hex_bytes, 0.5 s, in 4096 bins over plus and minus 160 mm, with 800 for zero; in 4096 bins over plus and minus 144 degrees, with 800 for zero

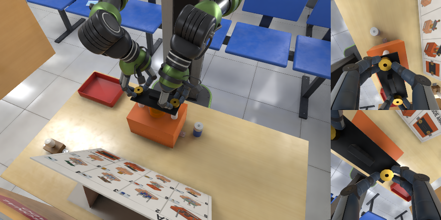R -95 501 431, -3 100 -1, -92 -4 -38, 24, tips 0 -21 144, 12 21 147, -12 19 146. L 19 500 378, 3 100 2, -71 3 -70, 22, tips 0 20 144, 12 -19 147, -12 -19 146. Base. Camera 693, -1 82 57, 100 2 0

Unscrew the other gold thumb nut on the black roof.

80780D7FF7FB7E4B63C3C8007E280A80080F7FE8008257FD7F17FB80480281EB65C4C8008227FF8007D28048007DE800800800800
